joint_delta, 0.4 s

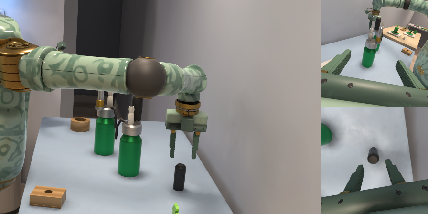R joints 106 59 -108 96 -115 95 -50, 496 -356 970, 0 0 -100, 84 -55 0, 50. L joints 109 74 -124 113 -13 51 -124, 420 183 1063, 9 -98 -19, -100 -9 -1, 104. Torso joints 329. Base. Camera -405 -1426 1457, 58 77 -25, 81 -58 9

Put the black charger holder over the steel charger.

R443490504492494438535500 L500501500501500500500500
